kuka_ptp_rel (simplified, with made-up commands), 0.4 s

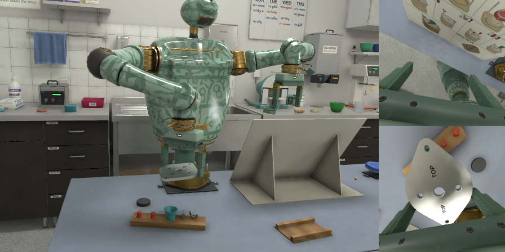R joints 91 47 -106 92 -118 86 -102, 489 -276 134, 1 0 -100, -84 -54 -1, 109. L joints 114 56 -103 121 136 -107 97, 383 240 296, 0 0 -100, 0 -100 0, 110. Torso joints 426. Base. Camera 1243 -685 443, -85 48 -20, 48 87 4

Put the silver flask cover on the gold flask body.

R: PTP_REL {A1 -3.31, A2 1.67, A3 2.17, A4 19.99, A5 -9.44, A6 3.84, A7 40.64}
R: GRIP(91.6)
L: PTP_REL {A1 0.03, A2 -0.01, A3 0.00, A4 0.05, A5 0.01, A6 0.00, A7 0.06}
